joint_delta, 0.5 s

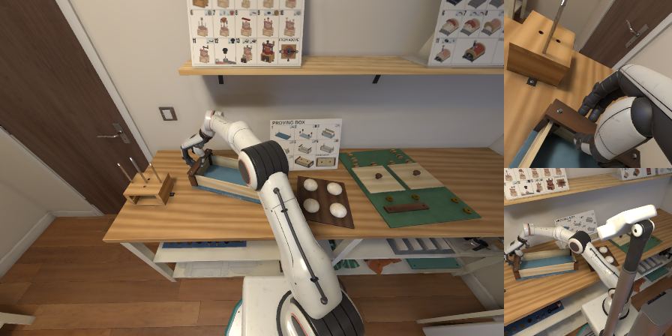R joints -27 47 60 19 60 -79, 688 454 1006, -2 1 -100, 28 96 1, 30, tips 22 42 177, 34 93 178, 9 93 177, -14 61 79, -31 59 72. Torso joints 544. Base. Head 0 44. Camera 25 158 1615, 72 0 -70, 0 -100 0

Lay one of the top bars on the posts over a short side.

R499500506504493499485t503534488i498483495m499483493r500500500l501500500 B500500500
